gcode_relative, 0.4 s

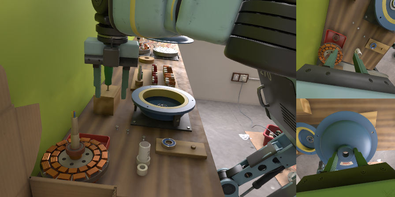R 440 -306 273, 0 0 -100, 16 -99 -1, 49. L 578 209 173, 1 -2 -100, -99 -14 -1, 48. Base. Camera 484 689 387, 1 -91 -42, -99 -6 9

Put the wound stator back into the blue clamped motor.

T1 G91 G1 X0.0 Y0.0 Z0.0 A0.0 B0.0 C0.0 S38.9
T2 G91 G1 X40.5 Y70.5 Z14.7 A0.3 B0.0 C-0.1 S47.9
